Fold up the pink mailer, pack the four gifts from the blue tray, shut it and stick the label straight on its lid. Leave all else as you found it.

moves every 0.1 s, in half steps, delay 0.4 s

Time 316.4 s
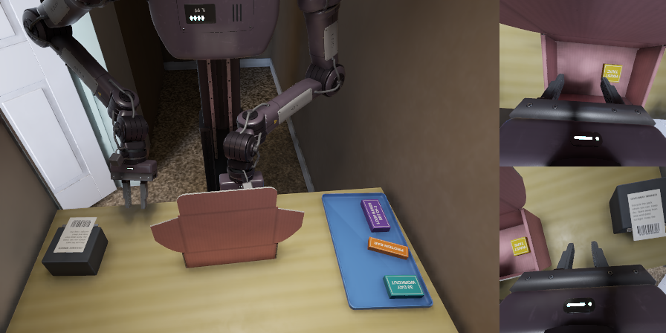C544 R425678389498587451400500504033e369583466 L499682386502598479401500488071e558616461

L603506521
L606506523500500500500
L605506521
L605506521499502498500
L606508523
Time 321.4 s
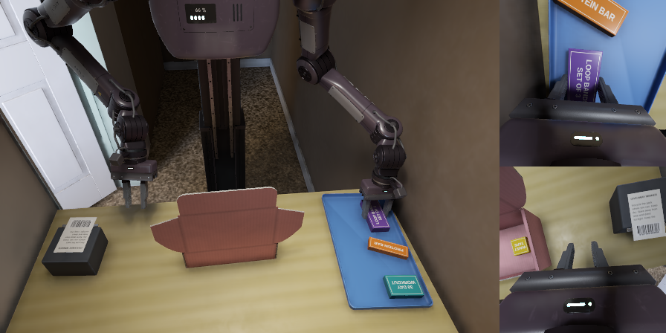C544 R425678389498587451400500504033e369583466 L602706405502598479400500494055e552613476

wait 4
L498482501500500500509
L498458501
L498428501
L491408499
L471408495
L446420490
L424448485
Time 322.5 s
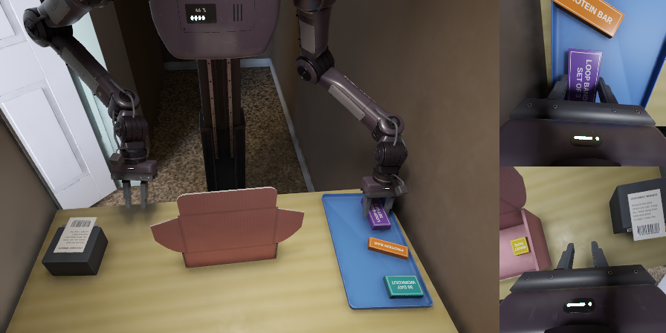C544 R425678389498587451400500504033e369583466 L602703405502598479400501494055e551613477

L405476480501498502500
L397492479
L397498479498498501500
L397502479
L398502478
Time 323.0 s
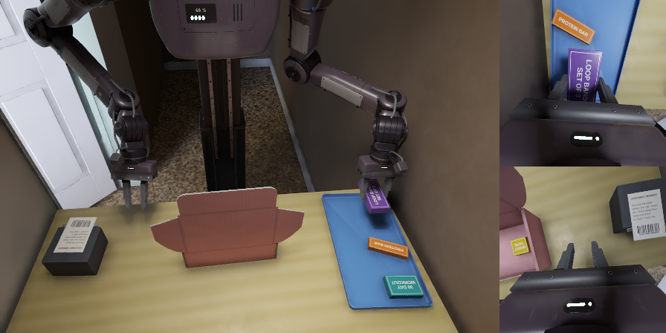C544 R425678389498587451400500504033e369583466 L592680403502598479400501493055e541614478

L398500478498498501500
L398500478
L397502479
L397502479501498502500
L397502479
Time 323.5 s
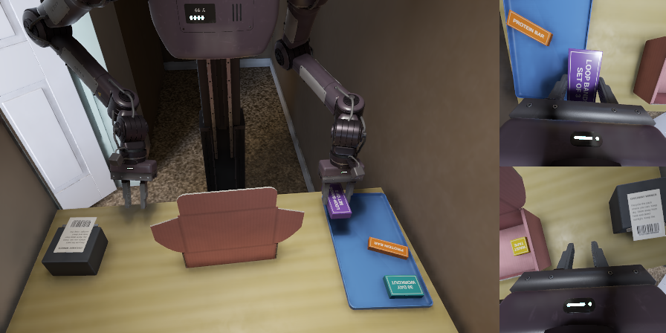C544 R425678390498587451400500504033e369583466 L563680397502598479400501492055e537608490

L397502479500498500500
L395502481
L395500481499498503500
L397500480499498503500
L402500483
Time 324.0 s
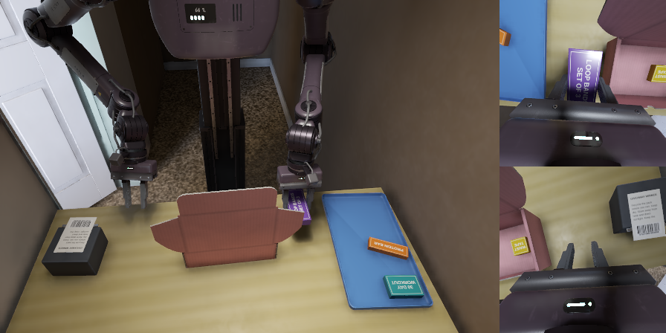C544 R425678390498587451400500504033e369583466 L537680392502598479401500490055e556607488

L423498489
L449498493
L476498497
L494498502500500500500
hold
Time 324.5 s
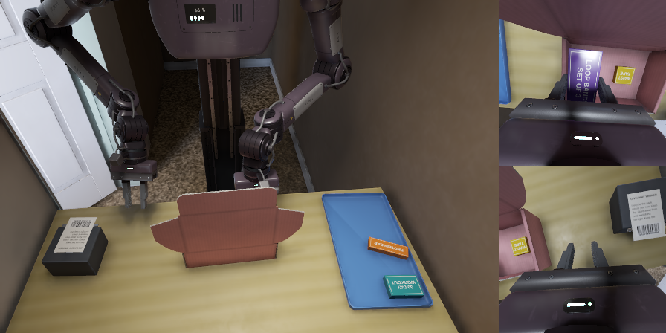C544 R425678389498587451400500504033e369583466 L506681386503598479401500487055e563614464

hold
hold
hold
L501518502
L501540502
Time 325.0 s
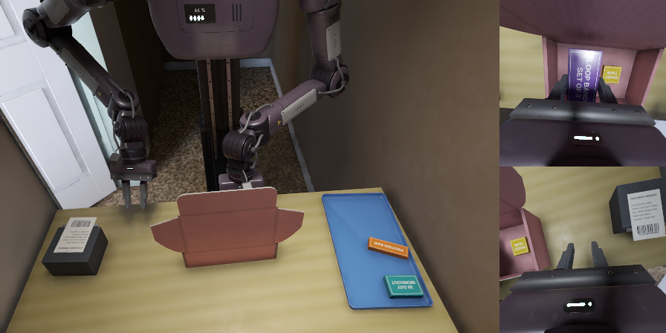C544 R425678389498587451400500504033e369583466 L499681385503598479401500488055e560615459

L501568502
L503588501
L503584503
L501566504
L501542504
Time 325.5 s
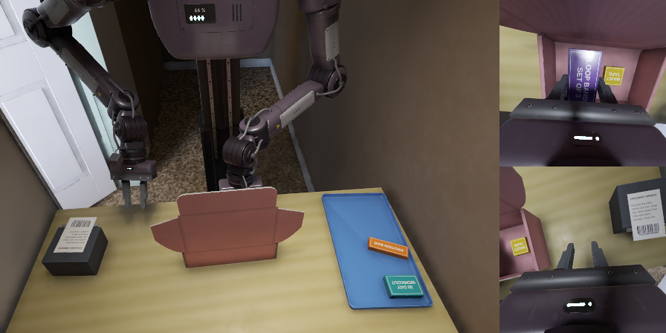C544 R425678389498587451400500504033e369583466 L499687384503598479401500488055e559616459

L501518502500500500510
L503504501500500500509
hold
hold
hold
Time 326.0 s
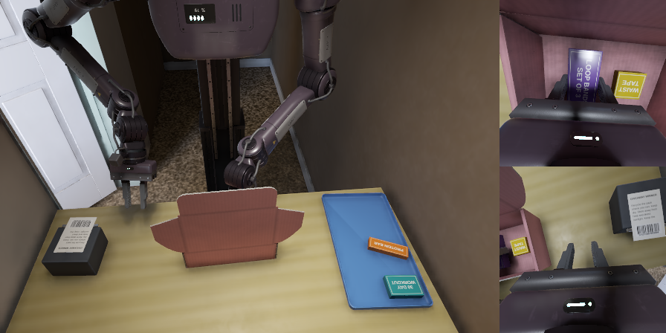C544 R425678389498587451400500504033e369583466 L499706385503598479401501488055e552617459

hold
L501500502
hold
hold
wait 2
L503498503
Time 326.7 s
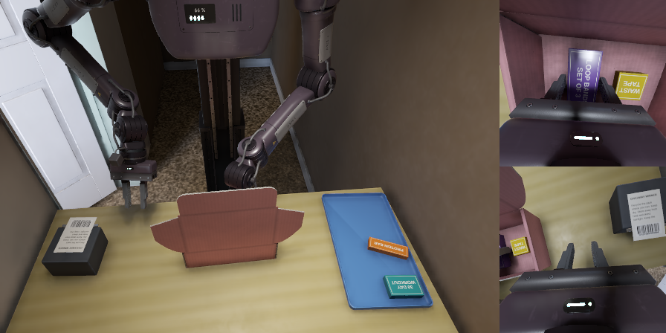C544 R425678389498587451400500504033e369583466 L499706385503598479401501488064e551617459

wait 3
L503480501
L503456501
L501428504
L506408504500498500497
L529408505500492500500
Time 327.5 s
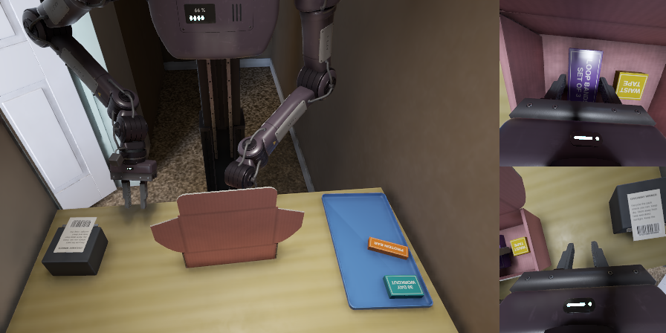C544 R425678389498587451400500504033e369583466 L499706385503598479401501488064e552617459

L556424511500484500500
L583454517500476500500
L602484522500470500500
L608498522500466500500
L608500522500466500500e495478569
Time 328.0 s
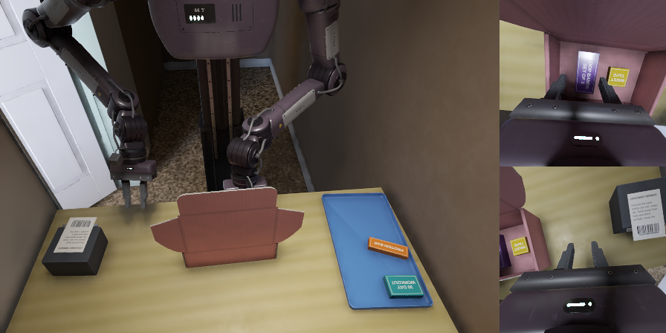C544 R425678389498587451400500504033e369583466 L502686385503598479401500485064e559615462

L607500520497468499500e478480564
L608500516499468498497e457486556
L610504509499466498500
L609506501499466498497
L609508492500466500500
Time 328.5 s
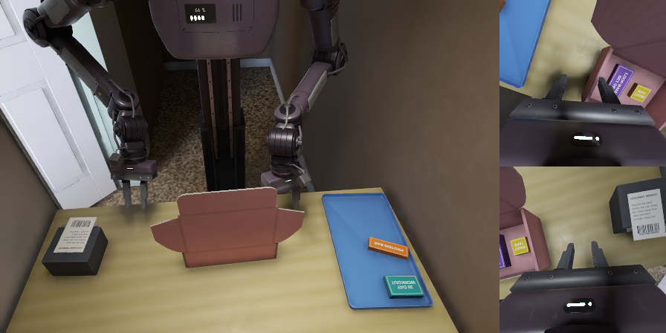C544 R425678390498587451400500504033e369583466 L531680390509598482410500456061e562610479

L608512484500466500497
L605514475499468498500
L603514469499468498500
L603514469500468500500
L602514470500468500500
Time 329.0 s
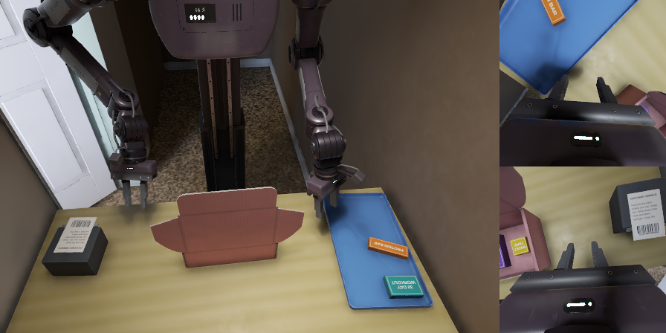C544 R425678390498587450400500504033e369583466 L561682390514598485429500429052e545610487

L600512470500468500500
L596512471499470498500
L575508478499476498500
L550504486499484498500
L523502495
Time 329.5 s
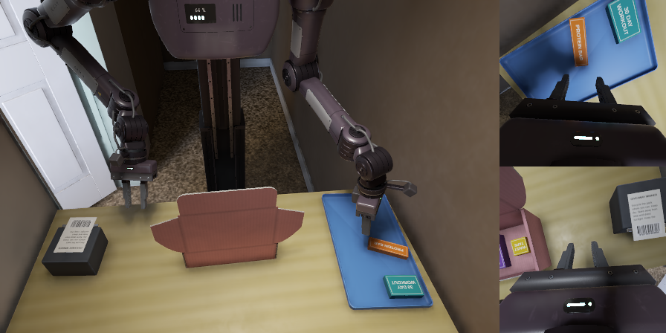C544 R425678389498587451400500504033e369583466 L589686381518598491454500411052e541617469

L508498499
L501498502500500500500
hold
L498502501
L498512501
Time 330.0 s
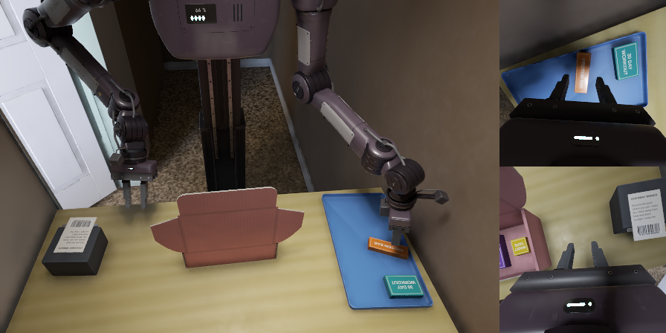C544 R425678389498587451400500504033e369583466 L604688376520598494469500405052e547618456

L501528502
L501550504
L501562504
L501554502
L500540500500500500497
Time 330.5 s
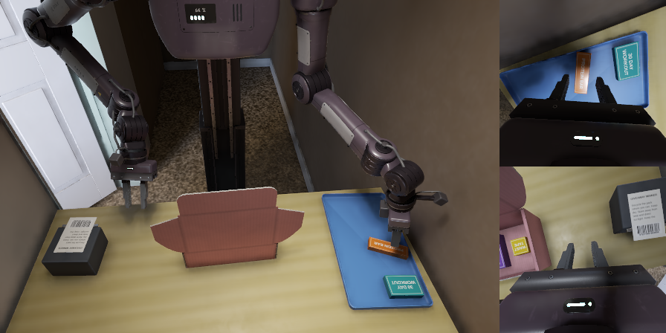C544 R425678389498587451400500504033e369583466 L604690376520598494469500405052e547618455

L499526503500500500496
L499514503
L499506503500500500497
hold
L501500502500500500497
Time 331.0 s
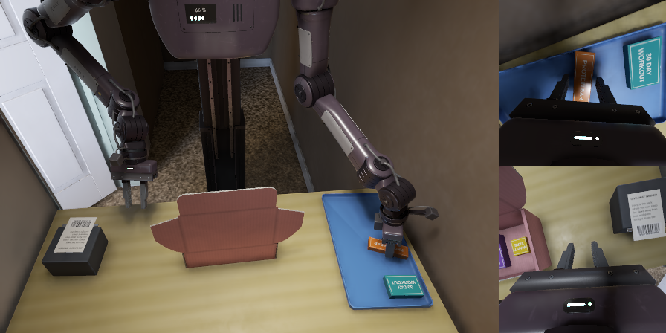C544 R425678389498587451400500504033e369583466 L604704376520598494469501405052e548618451

hold
L501498502498500501497
hold
L499500503500500500497
hold
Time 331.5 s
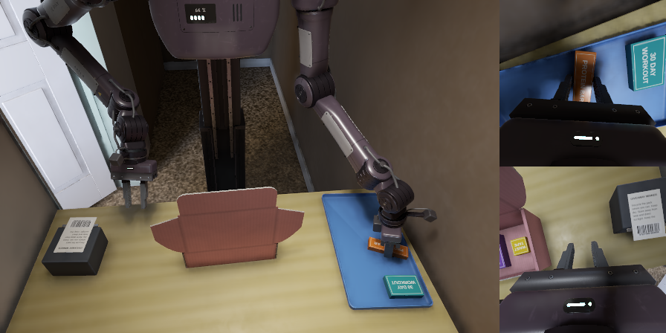C544 R425678389498587451400500504033e369583466 L604706376520598494469501405042e549618450

L500498500500500500497
hold
hold
L499498503500500500496
L499498503499500498509
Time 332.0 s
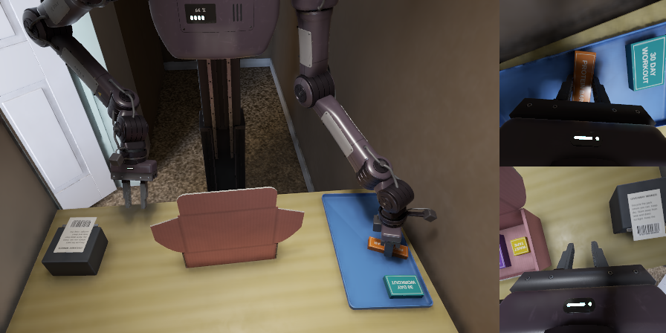C544 R425678389498587451400500504033e369583466 L604706376520598494469500405035e548618450

hold
L501500502500500500500
hold
hold
L501498502
hold
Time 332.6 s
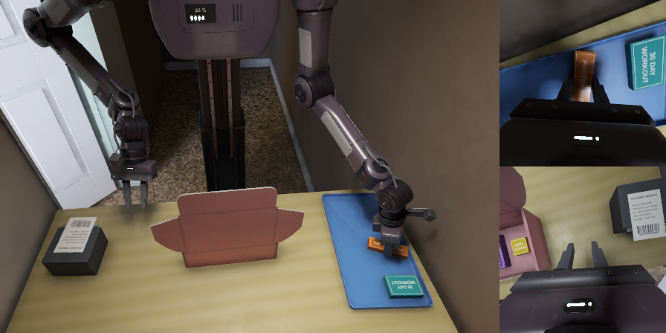C544 R425678389498587451400500504033e369583466 L604706376520598494469500405034e548618450

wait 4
L498498501
hold
hold
hold
L499480503
L499456503
L499428503
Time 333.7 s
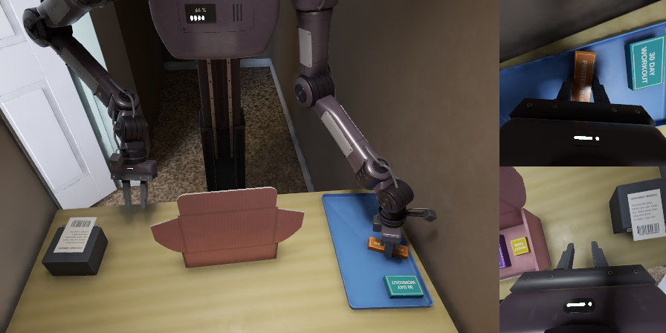C544 R425678389498587451400500504033e369583466 L604706376520598494469500405035e548618450

L493408504500502500500
L472408511500508500500
L447420519500516500500
L422448525500524500500
L405476531501530502500
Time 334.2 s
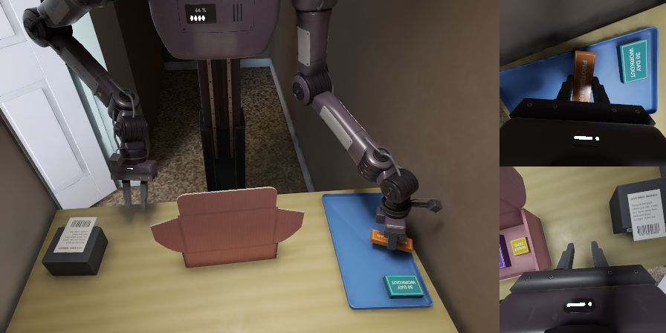C544 R425678389498587451400500504033e369583466 L604694376520598493469500405035e547618454

L398494535501532502500
L397500533500532500500
L399500532500534500500
L398500530500534500500e529472564
L399500524500532500500e549474549
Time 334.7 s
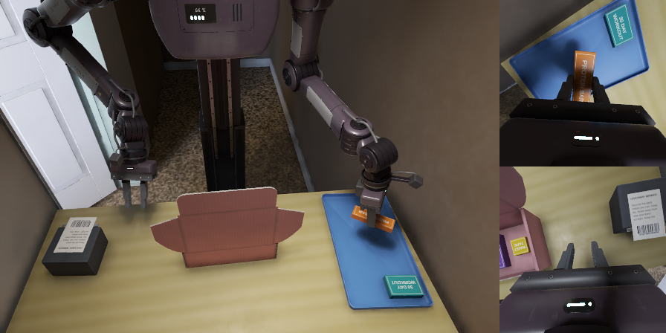C544 R425678389498587451400500504033e369583466 L585679383518598489450500413035e541617469

L397502518501532502500e559478527
L394502509501532502500e564486503
L392502499501534502500e564496477
L394502490501534502500e557508454
L394502484500532500500e539516439
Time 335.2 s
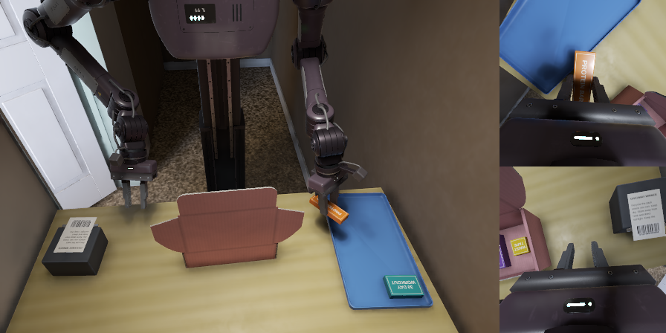C544 R425678390498587451400500504033e369583466 L556679391515598484425501433035e548609487

L395502481500532500500e522520430
L395502481500532500500e508520428
L395502479499532503500e493522431
L399502480499530503500e478522438
L422500487501524502500
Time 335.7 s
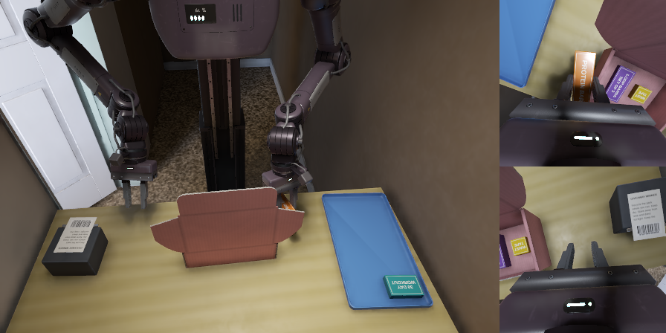C544 R425678389498587451400500504033e369583466 L526680390509598481408501460035e564609479

L449498491500516500500
L476500497500508500500
hold
hold
L501498502
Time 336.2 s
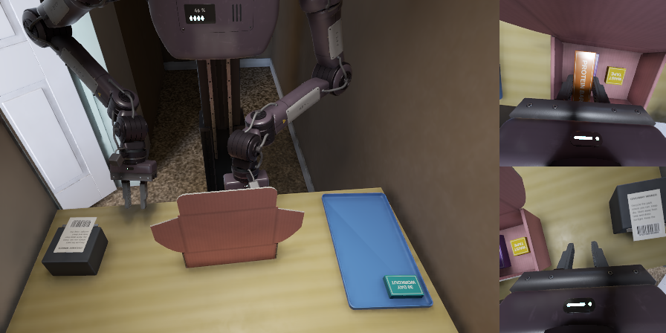C544 R425678389498587451400500504033e369583466 L501680385504598479401500485035e562615461

L501500502
L501512502
L503530501
L503554501
L501572502
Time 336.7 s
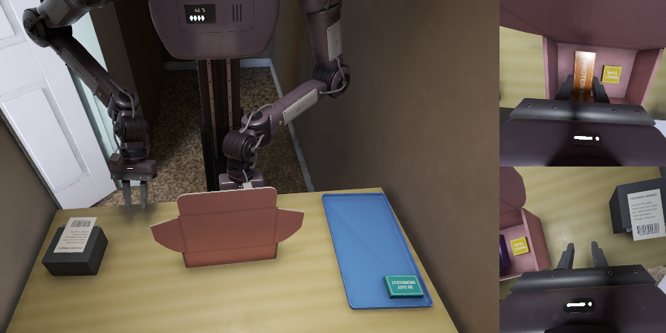C544 R425678389498587451400500504033e369583466 L499680385503598479401500487035e561615459

L501566504
L501548502
L503530501
L501514502498500501510
L501504504498500501509
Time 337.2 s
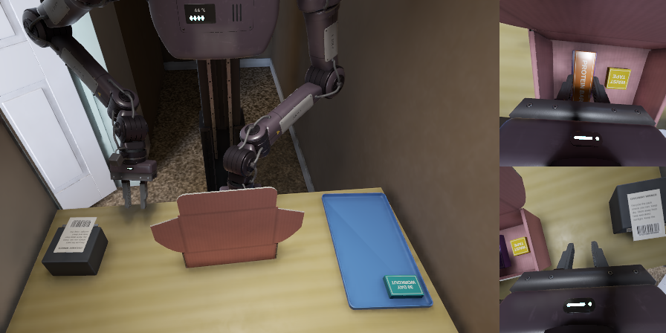C544 R425678389498587451400500504033e369583466 L499692385503598480401501487035e557616459

hold
hold
L503498501
hold
hold
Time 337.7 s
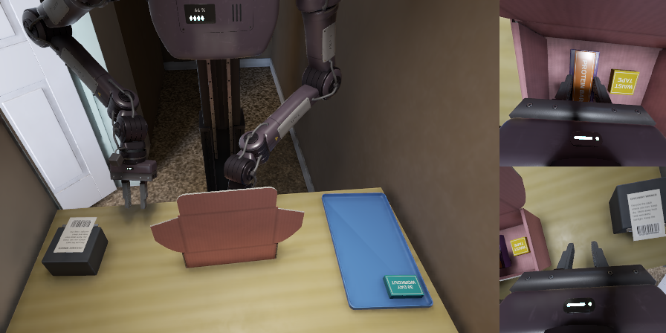C544 R425678389498587451400500504033e369583466 L499700385503598479401500487045e555617459

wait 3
L501480502
L501458502
L508430504500498500500
L519414507500494500521
L550430511500484500500
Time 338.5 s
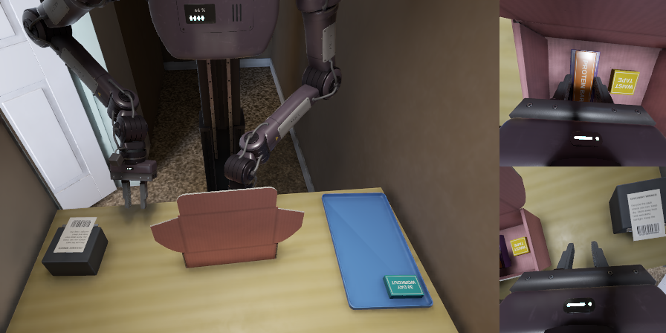C544 R425678389498587451400500504033e369583466 L499700385503598479401500487044e555617459

L583456517500472500500
L602480522500466500500
L608494522500464500500
L608500522500464500500
L605500521500464500500
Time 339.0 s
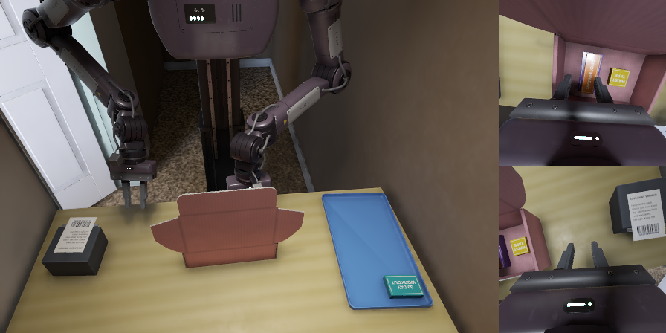C544 R425678389498587451400500504033e369583466 L507682386505598479402500479044e562614462

L605500513500464500500
L604502502499462498500
L601504489499462498500
L599508475499462498500
L592510458500464500500
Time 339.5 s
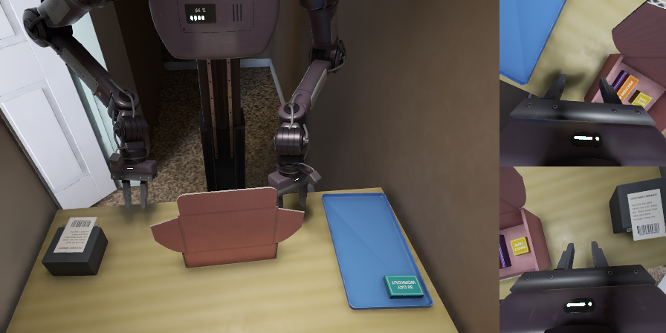C544 R425678390498587451400500504033e369583466 L536680391511598482415500447065e561609482

L587508445500464500500
L583508438500464500500
L582510434499464498500
L582510434499464498500
L582510434500464500500
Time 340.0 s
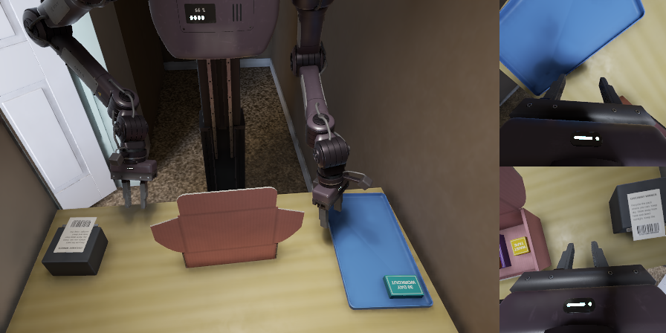C544 R425678390498587451400500504033e369583466 L563682384516598487439500420065e547613481

L580510435500464500500
L580508435499464498500
L579508437499466498500
L573508441500468500500
L559506454500474500500
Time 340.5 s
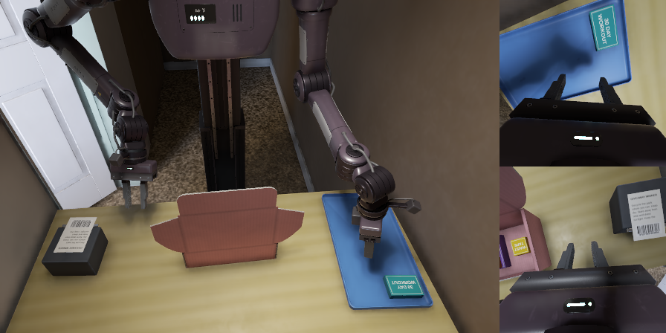C544 R425678389498587451400500504033e369583466 L583685366519598493467500405065e548618455

L536504469497482499500
L517500488
hold
L499498504500500500500
hold
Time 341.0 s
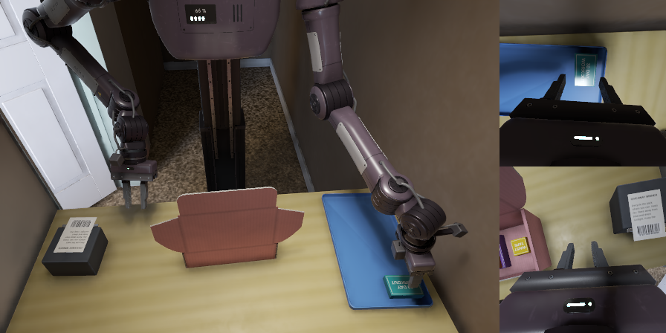C544 R425678389498587451400500504033e369583466 L603688349521598500498501400065e555613428

hold
hold
hold
L499512503
L499530503
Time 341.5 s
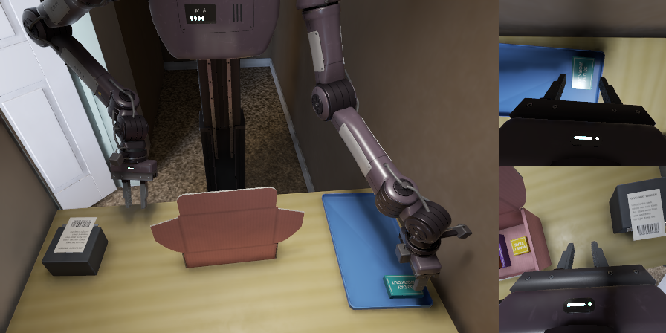C544 R425678390498587451400500504033e369583466 L605688347521598501502500400065e556612425

L501550502
L501562502
L501556502
L498540501
L499524503
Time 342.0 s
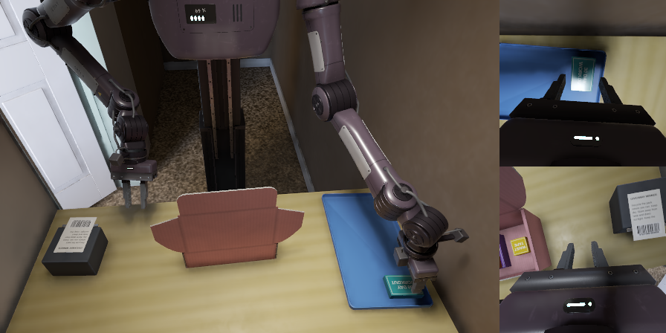C544 R425678389498587451400500504033e369583466 L605693347521598501502500400065e556611424

L499512504
L501504502
hold
hold
L499498503500500500497
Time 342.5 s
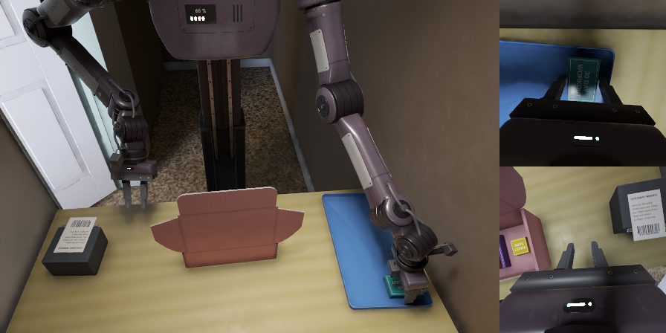C544 R425678389498587451400500504033e369583466 L605705347521598501502500400065e557607417

hold
hold
hold
L501498502500500500497
hold
L501498502500500500497
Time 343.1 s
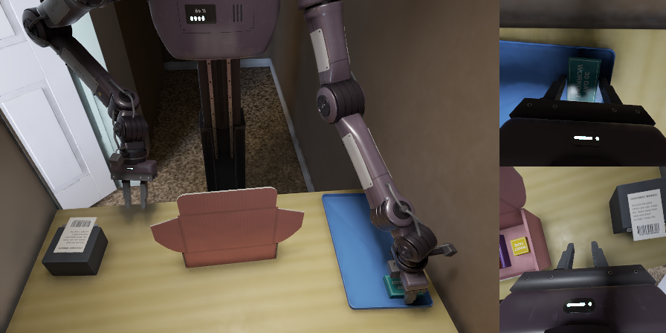C544 R425678389498587451400500504033e369583466 L605706347521598501502500400064e558607416

hold
L499498503500500500497
hold
hold
L499498503500500500496
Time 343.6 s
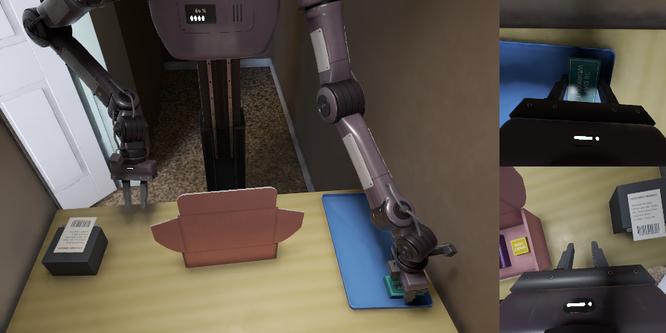C544 R425678389498587451400500504033e369583466 L605706347521598501502500400056e558607416

L499498503500500500509
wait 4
L501480502
L501456502e498518532
L499426503e496524547
L494404508500502500500e496524552
L476404522500510500500e490524562
L456420539500516500500
L437450554500524500500
L425476566500528500500
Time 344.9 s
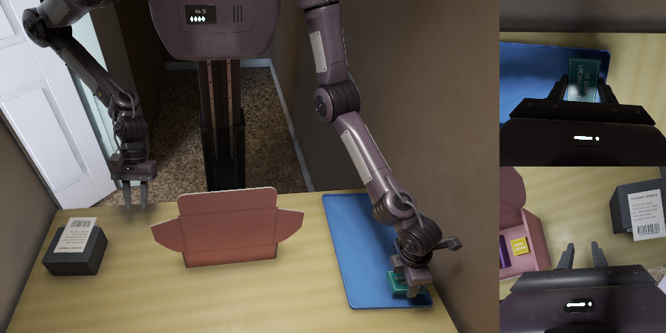C544 R425678389498587451400500504033e369583466 L605697347521598501502500400056e557611423

L420492572500530500500
L418498571502532499500
L419502570502532499500
L419502570501530502500
L419500570501530502500
